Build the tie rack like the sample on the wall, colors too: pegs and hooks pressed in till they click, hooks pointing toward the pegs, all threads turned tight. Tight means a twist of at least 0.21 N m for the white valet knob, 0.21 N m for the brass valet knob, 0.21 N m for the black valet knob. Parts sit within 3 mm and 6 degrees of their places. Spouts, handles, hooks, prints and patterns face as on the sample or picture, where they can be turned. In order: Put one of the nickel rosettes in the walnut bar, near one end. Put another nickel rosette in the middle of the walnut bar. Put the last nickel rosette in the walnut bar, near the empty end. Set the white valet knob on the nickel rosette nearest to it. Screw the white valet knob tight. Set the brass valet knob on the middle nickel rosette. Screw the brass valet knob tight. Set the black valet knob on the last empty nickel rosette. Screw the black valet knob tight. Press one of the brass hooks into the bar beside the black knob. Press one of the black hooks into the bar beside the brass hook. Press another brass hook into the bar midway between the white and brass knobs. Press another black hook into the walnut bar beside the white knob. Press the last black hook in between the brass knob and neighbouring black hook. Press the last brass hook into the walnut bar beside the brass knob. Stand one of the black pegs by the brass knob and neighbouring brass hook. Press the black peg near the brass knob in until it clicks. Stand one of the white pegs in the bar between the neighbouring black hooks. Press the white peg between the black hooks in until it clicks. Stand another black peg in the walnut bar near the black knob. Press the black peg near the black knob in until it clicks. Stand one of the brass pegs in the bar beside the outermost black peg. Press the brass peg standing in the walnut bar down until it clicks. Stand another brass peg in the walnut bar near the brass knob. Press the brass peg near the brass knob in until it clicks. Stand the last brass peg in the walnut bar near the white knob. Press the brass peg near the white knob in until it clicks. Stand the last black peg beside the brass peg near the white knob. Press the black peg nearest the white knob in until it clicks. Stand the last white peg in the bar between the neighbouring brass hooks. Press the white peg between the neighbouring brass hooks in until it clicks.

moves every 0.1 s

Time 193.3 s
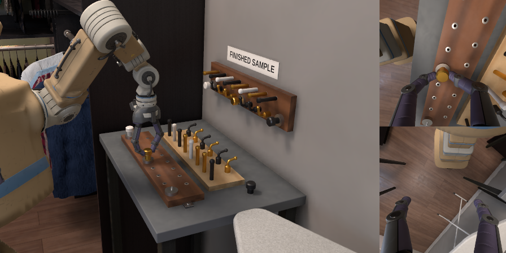C521 R408580382500600500559500581126t500426646i500574647e351517375 L467627526500600500581500558020t500518645i500482646e450528480

L499497500500553499500
L499497500500553499500
L499497500500552499500e499499499
L499497500500552500500
L499497500500552500500
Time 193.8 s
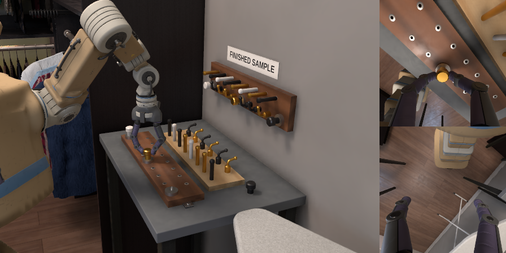C521 R408580382500600500559500581126t500426646i500574647e351517375 L467627526500600500593500463020t500518645i500482646e450528480

L499497500500552499500e498498499
L499497500500553499500
L499497500500549499500
L499497500500531500500
hold
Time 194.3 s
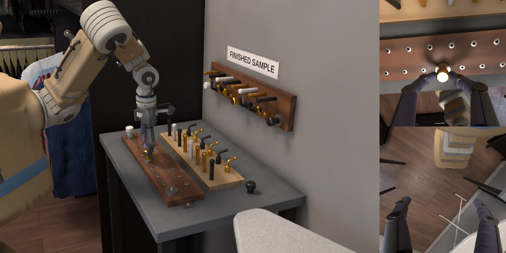C521 R408580382500600500559500581126t500426646i500574647e351516375 L467627526500600500534500406020t500518645i500482646e450528480

hold
L499497500500500499500
hold
hold
L499497500499521500500e498497502
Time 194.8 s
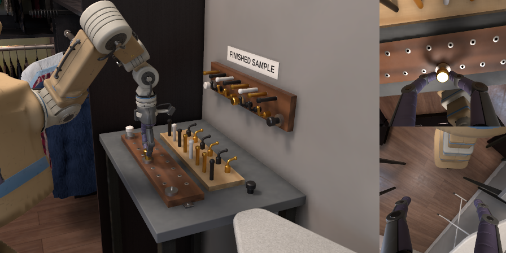C521 R408580382500600500559500581126t500426646i500574647e351516375 L467627526500600501532500405020t500518645i500482646e450528480

L499497500499543500500
L499497500500550500500
L499497500500548500500e499499499
L499497500500531500500
hold
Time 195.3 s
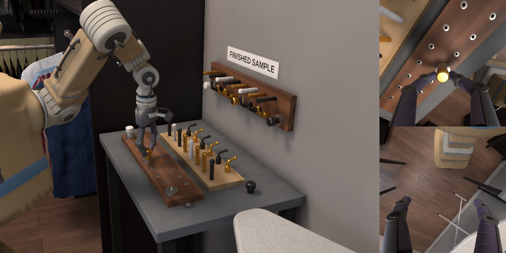C521 R408580382500600500559500581126t500426646i500574647e351516375 L467627526500600500459500409020t500518645i500482646e449528480

hold
hold
L499497500499514499500
L499497500499528499500
L499497500500533500500
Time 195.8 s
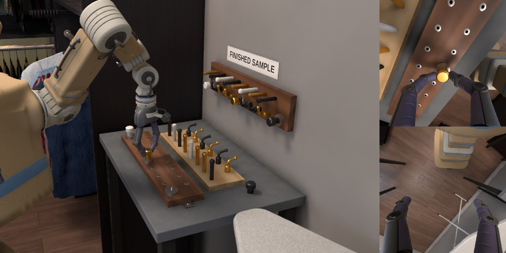C521 R408580382500600500559500581126t500426646i500574647e351516375 L467627526500600500441500420020t500518645i500482646e449528480

L499497500500531500500
L499497500500520500500
hold
L499497500500503500500
hold
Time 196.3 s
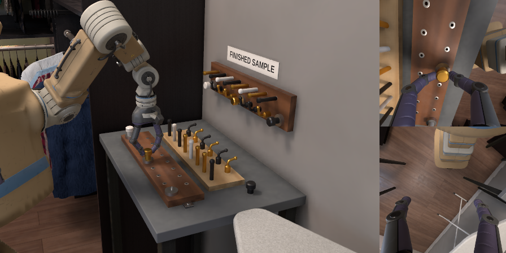C521 R408580382500600500559500581126t500426646i500574647e351516375 L467627526500600500420500439020t500518645i500482646e450528480

hold
Lt500468483i500545470
Lt500488496i500518493
Lt500501500i500499500
Lt500503500i500497500
Lt500504500i500496500
Lt500507500i500493500
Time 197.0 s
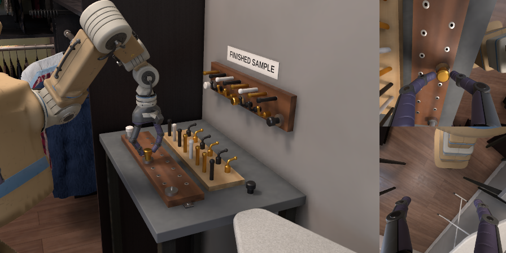C521 R408580382500600500559500581126t500426646i500574647e351516375 L467626526500600500420500441029t500523646i500478646e450528480

Lt500507500
Lt500503500
L498497499t500501500i500497500
L499489499500498500500
L501480498500493500500i500499500e486492496
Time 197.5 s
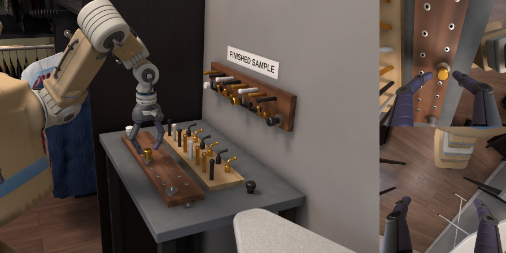C521 R408580382500600500559500581126t500426646i500574647e351516375 L467624526500600500421500439040t500528646i500472647e448528479

L512475493501480501500e485493493
L524474486502467503500e489496493
L532481482502461503500e498499499
L535489481502458503500e505499507
L534495482501458503500e510499515
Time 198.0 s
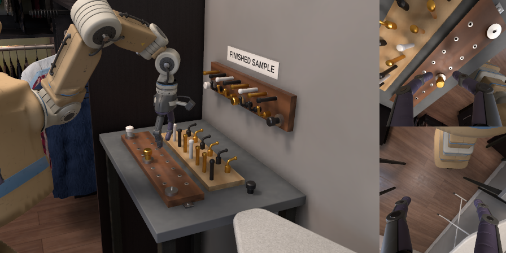C521 R408580382500600500559500581126t500426646i500574647e351516375 L482614517493600502474500404040t500528646i500472647e444525479

L533497482500458503500e512499521
L531498483500458503500e513500527
L531498483499458503500
L531498483498458502500
L530498483498458502500
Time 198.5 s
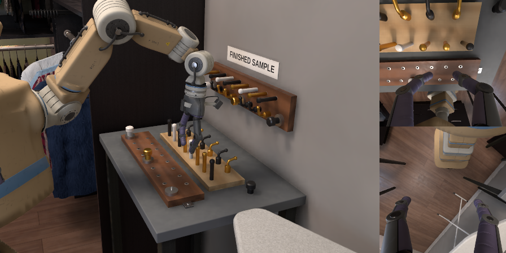C521 R408580382500600500559500581126t500426646i500574647e351517375 L500614508488599494549500413040t500528646i500472647e452525493

L530499484498458502500
L529498484497458501500
L529498484497458501500e516513518
L530499483497458501500e518516512
L530501484496459501500e516516510
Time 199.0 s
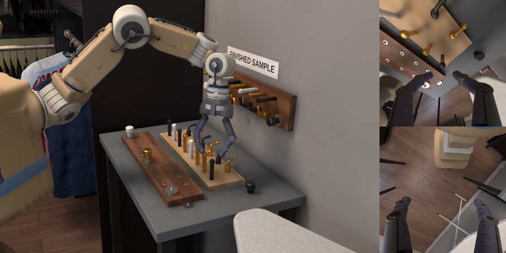C521 R408580382500600500559500581126t500426646i500574647e350516375 L517614498494598481596501472040t500528646i500472647e460531505

L531502484496458500500e514515505
L531504485496458499500e514516498
L533507486496458498500e515518493
L534513489496458498500e516521489
L531517493496462498500e515522486
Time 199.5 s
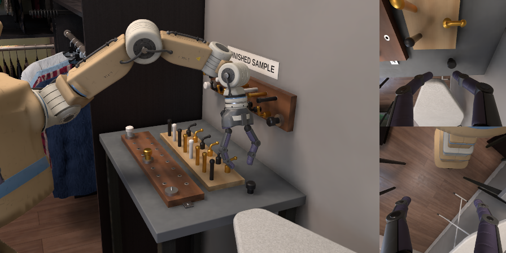C521 R408580382500600500559500581126t500426646i500574647e350516375 L536619490512596476588500548040t500528646i500472647e468540504

L523516498497470497500e511517486
L513513501499479498500e507512489
L506508501499488499500e504509493
L502503501500495499500e504507497
hold
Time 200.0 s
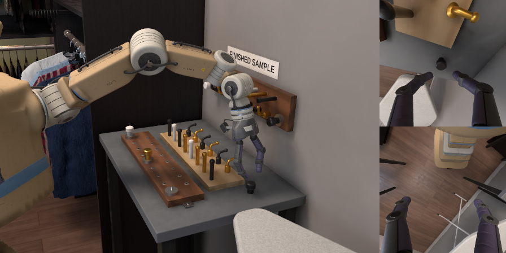C521 R408580382500600500559500581126t500426646i500574647e350516375 L542625491520596479571500570040t500528646i500472647e471545499

L499499500
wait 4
L497499500
hold
hold
hold
L497505499
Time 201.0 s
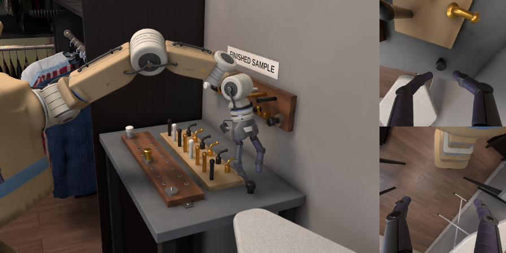C521 R408580382500600500559500581126t500426646i500574647e350516375 L542625491521596479572500570040t500528646i500472647e471546499

L496512498
L496514499e506512492
L497514500
L498511499
L498507499
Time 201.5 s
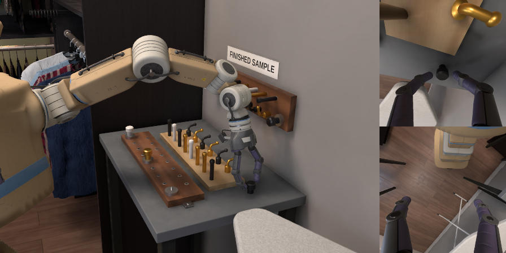C521 R408580382500600500559500581126t500426646i500574647e350516375 L541633490520596479572500570040t500528646i500472647e473550495

L498502500
hold
hold
Lt500496500i500505500
hold
Lt500496500i500505500
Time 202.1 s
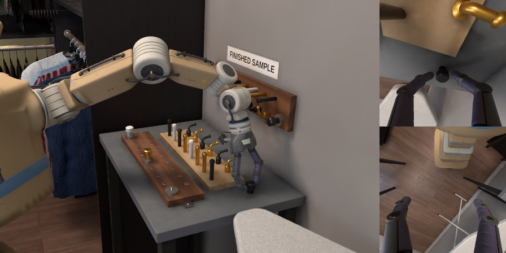C521 R408580382500600500559500581126t500426646i500574647e350516375 L541634490521596479572500570034t500525646i500475647e473550495

Lt500496500i500505500
Lt500496500i500505500
Lt500496500i500505500
Lt500496500i500505500
Lt500498499i500505498
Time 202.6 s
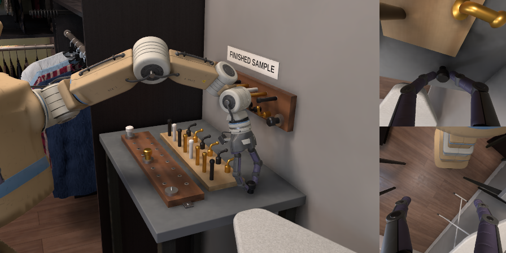C521 R408580382500600500559500581126t500426646i500574647e350516375 L541634490521596479572500570024t500521646i500480647e473550495

Lt500492497i500514495
Lt500486494i500522490
L498497499t500484494i500523490
L496491499t500484494
L491483497
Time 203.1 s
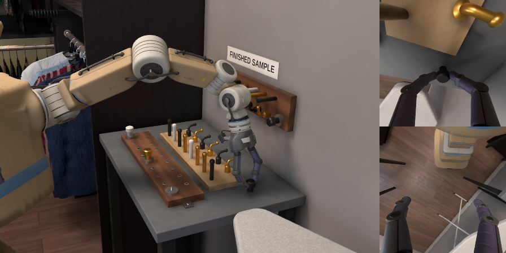C521 R408580382500600500559500581126t500426646i500574647e350516375 L541632490521596479572500570021t500520645i500482646e472549495

L480477494
L468474491
L459477489
L454483489
L452489490
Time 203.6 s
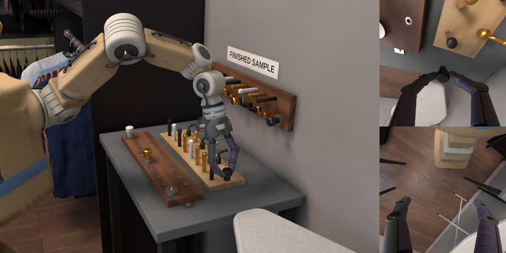C521 R408580382500600500559500581126t500426646i500574647e350516375 L522622485522595479571499570021t500520645i500482646e459535483

L452494491
L450497491
L449498491
L451499492
L454500492
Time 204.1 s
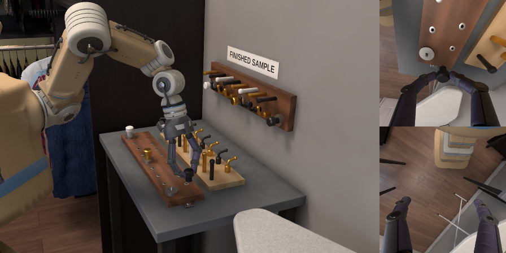C521 R408580382500600500559500581126t500426646i500574647e351516375 L496621481522595479571499570021t500520645i500482646e442529470

L465501494
L476502496
L487501498
hold
hold
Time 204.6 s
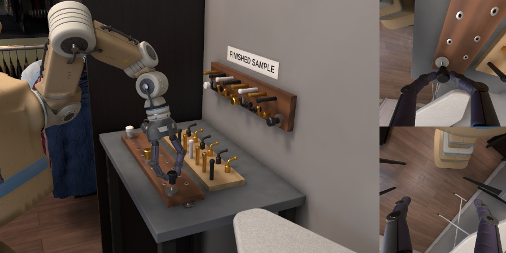C521 R408580382500600500559500581126t500426646i500574647e351516375 L487622480521595479571500570021t500520645i500482646e434528465

hold
hold
hold
L499499501
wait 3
L498501500500500499500e500499501
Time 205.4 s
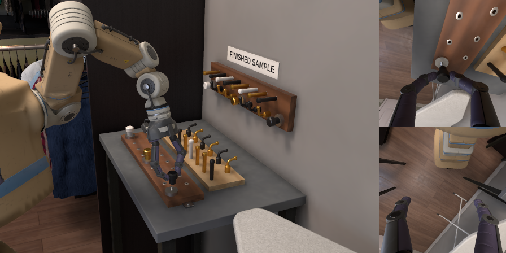C521 R408580382500600500559500581126t500426646i500574647e351516375 L487622480521596479572500570021t500520645i500482646e435528465

L497503500500500498500
L498503500
L499503500
L499503500
L499502500
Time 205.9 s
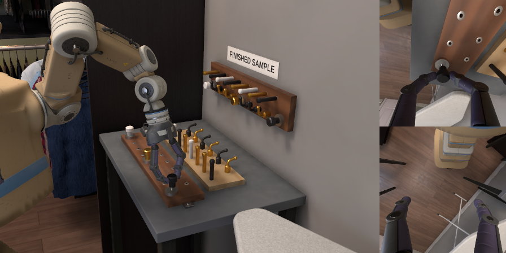C521 R408580382500600500559500581126t500426646i500574647e351516375 L487624480522595479572499570021t500520645i500482646e435529465

L498502500
L498502500
hold
hold
hold
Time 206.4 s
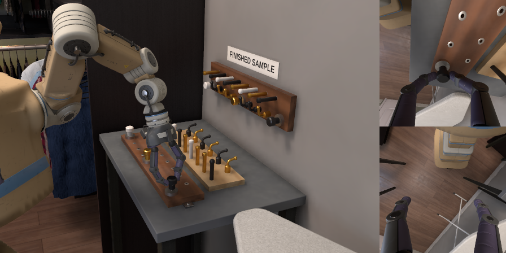C521 R408580382500600500559500581126t500426646i500574647e351516375 L487626480522595479572499570021t500520645i500482646e436529465

L499500501t500480492i500527488
L499501501t500484494i500522491
Lt500495499i500508498
Lt500502500i500499500
Lt500504500i500497500
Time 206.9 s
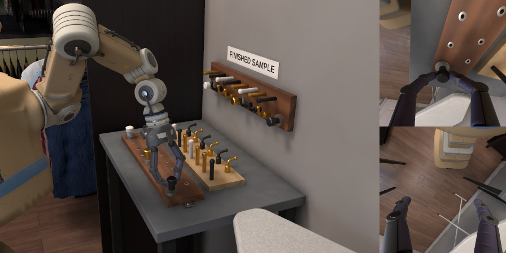C521 R408580382500600500559500581126t500426646i500574647e351516375 L487626480522595479572499570024t500521646i500480646e437529465

Lt500505500i500496500
hold
L499499500t500502500
Lt500501500i500497500
Lt500501500
L500498500504500504500
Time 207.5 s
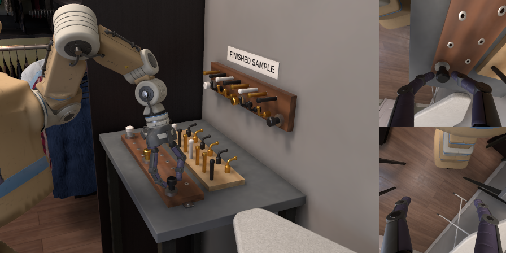C521 R408580382500600500559500581126t500426646i500574647e351516375 L487626480522595480571499570034t500526646i500475646e437529465

L500498499508500508500e498503495
L501498498509500510500i500499500e499501499
L501498498509500510500t500501500
L501498499509500510500
L501498499509496510500
